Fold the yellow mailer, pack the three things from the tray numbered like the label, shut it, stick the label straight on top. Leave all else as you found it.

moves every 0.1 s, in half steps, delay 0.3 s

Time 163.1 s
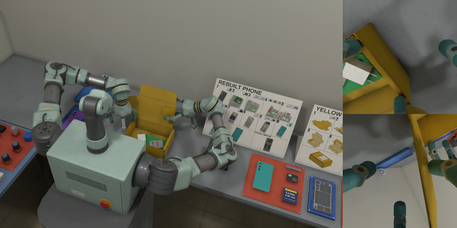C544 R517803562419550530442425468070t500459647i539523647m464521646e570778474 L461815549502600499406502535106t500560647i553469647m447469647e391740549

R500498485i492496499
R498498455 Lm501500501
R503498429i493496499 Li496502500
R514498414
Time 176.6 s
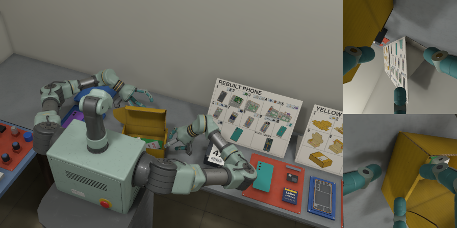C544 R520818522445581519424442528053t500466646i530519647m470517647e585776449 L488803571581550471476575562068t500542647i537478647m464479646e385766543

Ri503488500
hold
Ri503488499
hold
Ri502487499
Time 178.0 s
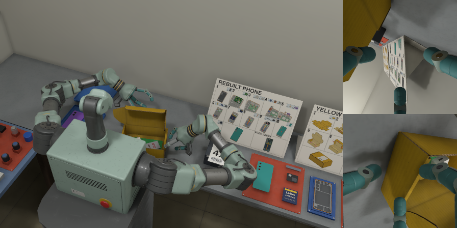C544 R520818522445581519424442528053t500466646i530518647m470517647e585776449 L486803570581550471476575562068t500542647i536479647m464479646e383766543

L438498507
L466496507
Li501500500
hold
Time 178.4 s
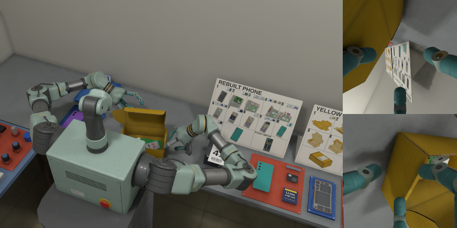C544 R520818522445581519424442528053t500466646i530518646m470517647e585776449 L475803564582550471476575562067t500542647i535479647m464479646e370766539

Ri501486500
hold
Ri501485499
R502508496500498496500t500498500i504487499m498501499 L497498503500496500500
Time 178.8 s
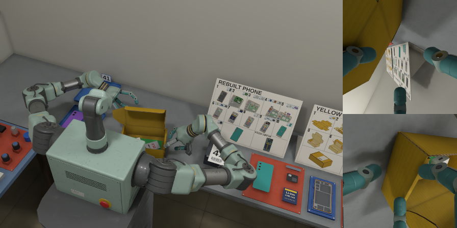C544 R520818522445581519424442528053t500466646i530518646m470517647e585776449 L469803565581550471476575562067t500542647i536479647m464479646e367766538

R502502496501494494500i505487499m498501500 L489498515500486500500
R502496496501490492500t500495500i508489499m496503500 L470498517500476500500
R500492496501488492500i508489499 L448498509500472500500
R498482499501486492500t500495500i505507500m495503500 L427498496500470500500
R498480499499486493500i501513501 L415496490500470500500
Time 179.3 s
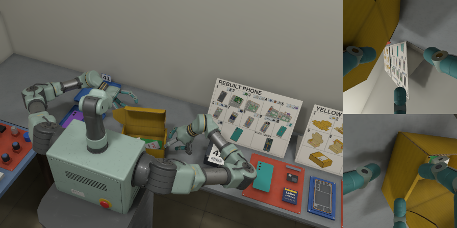C544 R520818522446582518423443527055t500464646i532511647m469518647e585776450 L468803567583550474474575561067t500542647i536479647m464479646e366766537

R499480502499486493500t500495500i503512500m495502500 L425496491500476500500
R499484502499488493500i501509500 L454496495500486500500
R500486504499488493500t500495500i504506500m495503500
R501488507498488495500
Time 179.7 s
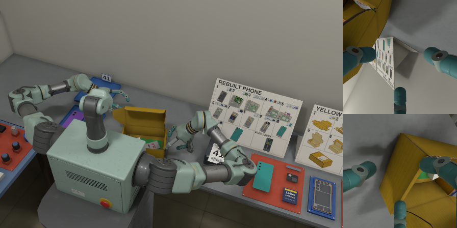C544 R520816522448584515419446521065t500459646i538514647m465521647e585773452 L458803568585550487464575556067t500542647i536479647m464479646e354764530

R502490510498488495500t500495500i504503500m495503500
R501492512500488496500i503502500
R501494513501486494500t500495500i505503500m495503500
R500494515501486494500
